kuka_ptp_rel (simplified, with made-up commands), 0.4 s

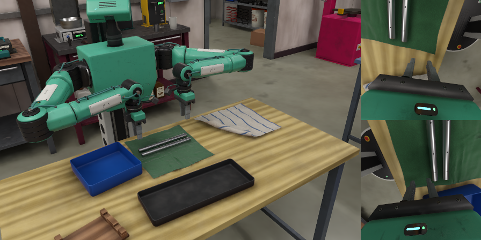R joints 87 32 -86 130 89 -93 10, 393 -75 61, 1 0 -100, 100 -3 1, 31. L joints 87 49 -83 137 91 -95 -3, 384 170 76, 2 0 -100, -100 2 -2, 32. Torso joints 505. Base. Camera 1462 -489 736, -76 44 -48, 53 85 -4

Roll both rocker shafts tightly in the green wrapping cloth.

R: PTP_REL {A1 -0.30, A2 5.40, A3 0.53, A4 4.80, A5 0.35, A6 -0.15, A7 -0.60}
L: PTP_REL {A1 -1.17, A2 -3.91, A3 -1.20, A4 0.27, A5 -1.98, A6 0.39, A7 4.32}
